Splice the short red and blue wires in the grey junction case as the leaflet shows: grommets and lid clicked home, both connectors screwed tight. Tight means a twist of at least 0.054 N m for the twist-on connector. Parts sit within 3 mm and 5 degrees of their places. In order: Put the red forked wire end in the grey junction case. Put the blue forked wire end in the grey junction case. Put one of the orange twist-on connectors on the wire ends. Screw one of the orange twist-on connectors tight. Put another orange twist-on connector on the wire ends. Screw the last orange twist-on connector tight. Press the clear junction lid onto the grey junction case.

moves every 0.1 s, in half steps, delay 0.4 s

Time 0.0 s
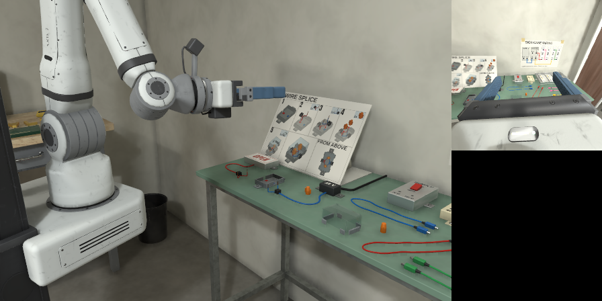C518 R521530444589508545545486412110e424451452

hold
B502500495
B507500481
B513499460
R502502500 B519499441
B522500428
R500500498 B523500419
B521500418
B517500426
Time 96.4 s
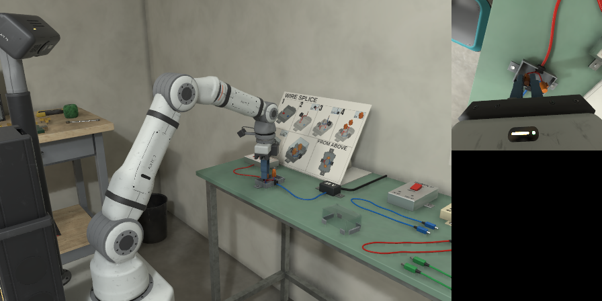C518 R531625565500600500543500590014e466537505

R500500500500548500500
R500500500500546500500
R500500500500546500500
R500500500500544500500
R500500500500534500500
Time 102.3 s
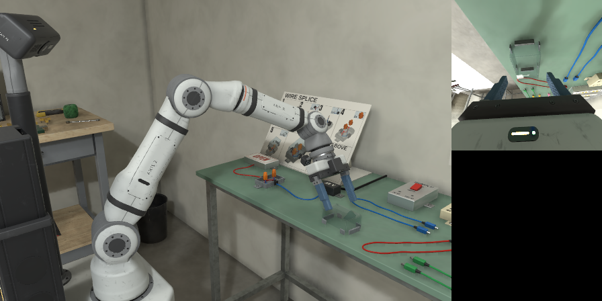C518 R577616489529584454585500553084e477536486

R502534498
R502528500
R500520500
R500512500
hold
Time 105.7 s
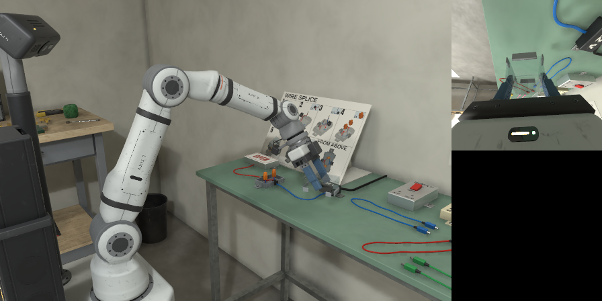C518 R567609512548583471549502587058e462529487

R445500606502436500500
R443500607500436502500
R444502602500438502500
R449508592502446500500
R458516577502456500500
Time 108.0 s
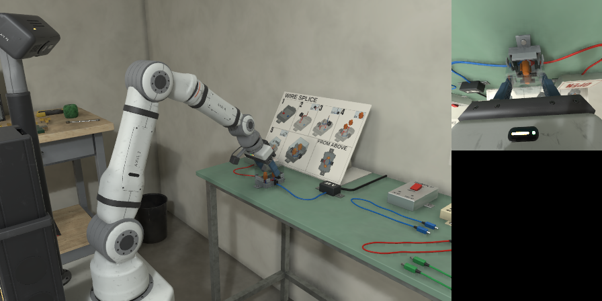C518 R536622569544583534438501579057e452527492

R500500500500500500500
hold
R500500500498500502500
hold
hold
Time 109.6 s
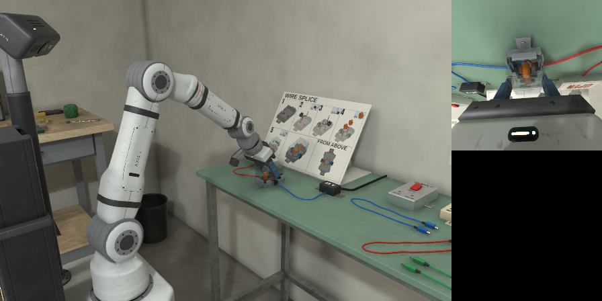C518 R536623569545582534438501579057e452528493

hold
hold
hold
R500502500
R500506500
R500510500
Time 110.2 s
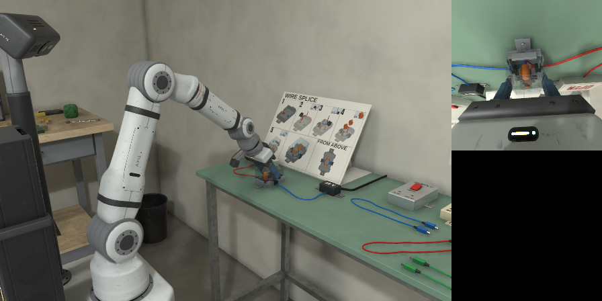C518 R536624570545583534438501579057e453528493

R500514500
R500520500
R500524500
R500528500
R500532500
R500502500
hold
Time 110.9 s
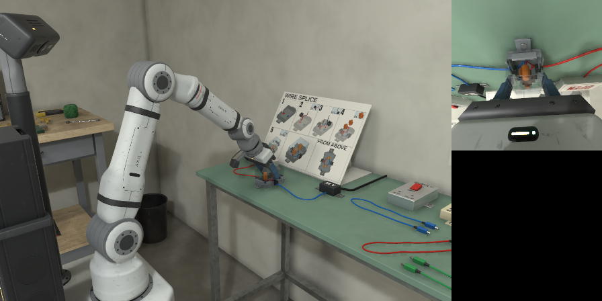C518 R537625570545582534438501579058e453528494

hold
hold
hold
hold
R498500498
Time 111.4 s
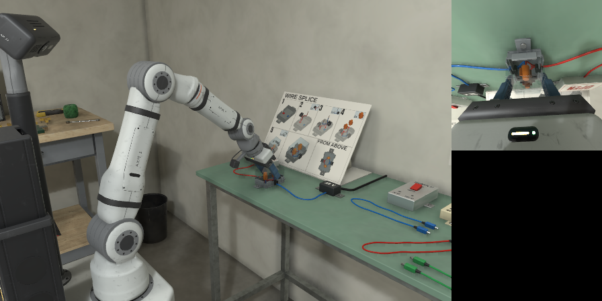C518 R537625570545582535438501579058e453528494

R498498498
hold
hold
R498498498498500502518
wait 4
R500500500500500500500
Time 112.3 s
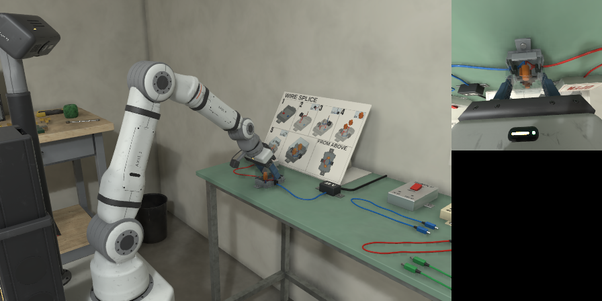C518 R537625570545582534438501579057e453528494

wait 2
R496488498
R491476495
R487460489
R482450486
R478436484
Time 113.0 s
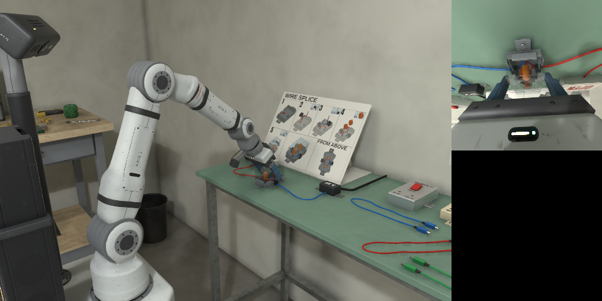C518 R536624569545583534438501579075e453528493

R476428482500500500534
R476424480
R478424482
R482438486
R487458489
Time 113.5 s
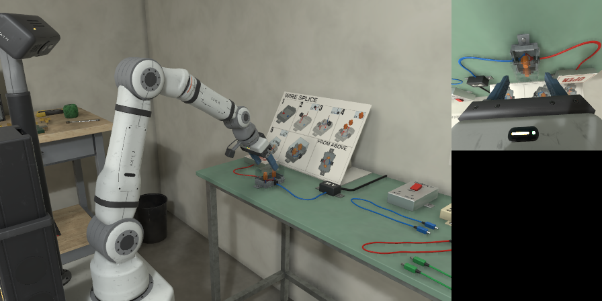C518 R533615567545583534438501579075e446525487

R494478497
hold
hold
hold
R500500498
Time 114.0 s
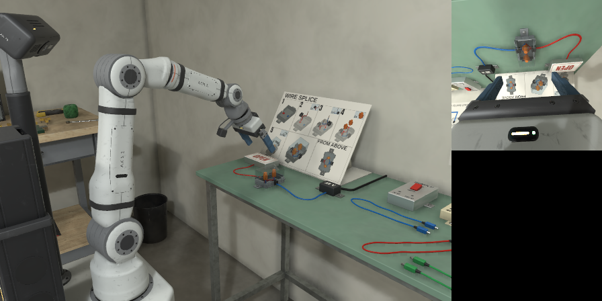C518 R527595562545583534438501579109e437522479

hold
hold
hold
hold
hold
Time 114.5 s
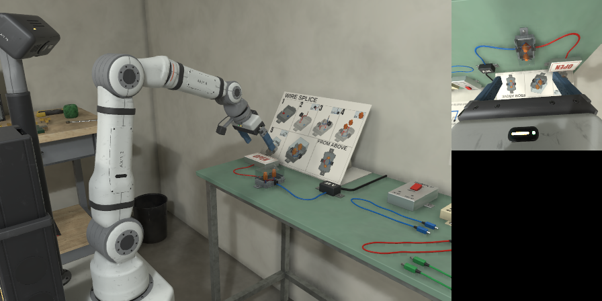C518 R527594562545583534438501579109e437522478

hold
hold
hold
hold
hold
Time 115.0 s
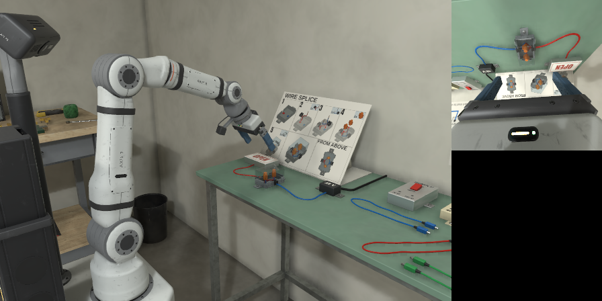C518 R527594562545583534438501579109e437522478

done
